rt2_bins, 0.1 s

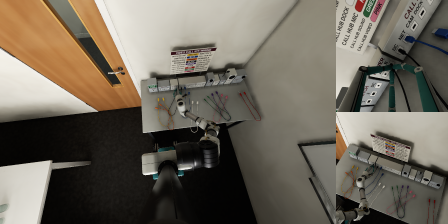R 734 -200 51, 91 -1 -41, -41 0 -91, 5, tips 0 -6 198, 7 4 199, -10 6 199. Base. Camera 31 -15 1203, 36 -4 -93, -13 -99 0

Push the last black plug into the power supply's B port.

0 126 128 129 128 128 128 224 128 126 128 130 129 128 126 129 129 128 128 128
